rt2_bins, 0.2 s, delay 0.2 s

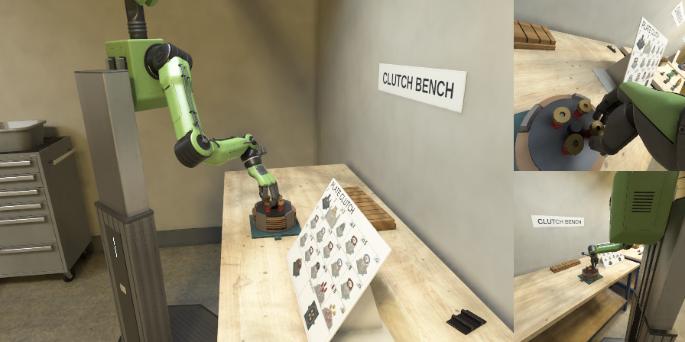R 243 -421 112, 1 1 -100, -16 -99 -1, 27, tips 14 26 124, 24 68 125, 6 68 126, -10 41 65. Base. Camera -658 -1280 646, 67 67 -32, 70 -71 -5

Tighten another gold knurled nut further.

0 128 128 128 130 127 153 183 128 128 128 128 128 128 128 128 128 128 128 128 128 128 128
